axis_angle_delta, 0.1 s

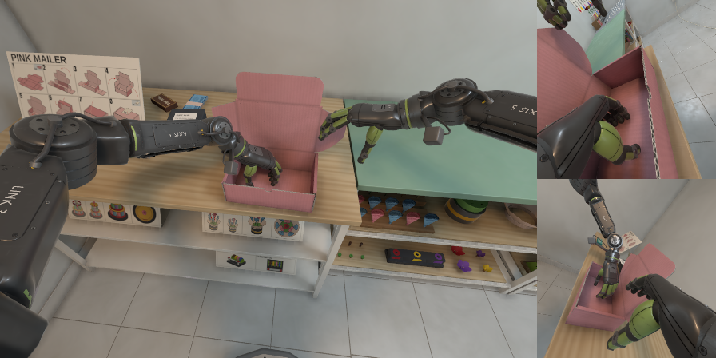R 570 -111 182, 6 35 -94, 31 89 35, 93, tips 15 -7 124, 21 100 126, 5 101 125, -13 101 122, -27 98 105. L 576 84 17, 0 0 -100, -36 93 0, 49, tips 16 -14 124, 21 -77 125, 4 -78 125, -13 -78 121, -27 -80 109. Base. Head 7 48. Camera 100 8 573, 66 8 -75, 12 -99 0

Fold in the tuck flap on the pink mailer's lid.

right position: 0.3 -1.2 1.8; rotation: 0.60 -0.68 -0.42 6.0; gripper: 9.3; thumb: 0.0 0.0 0.0; index: 0.0 0.0 0.0; middle: 0.0 0.0 0.0; ring: 0.0 0.0 0.0; little: -0.1 0.2 -0.1
left position: -0.3 0.1 -1.2; rotation: -0.85 0.24 -0.46 0.6; gripper: 4.6; thumb: 0.0 -0.4 0.0; index: 0.0 0.0 0.0; middle: 0.1 0.0 0.0; ring: 0.0 0.0 0.0; little: 0.0 0.0 0.0
base: 0.0 0.0 0.0
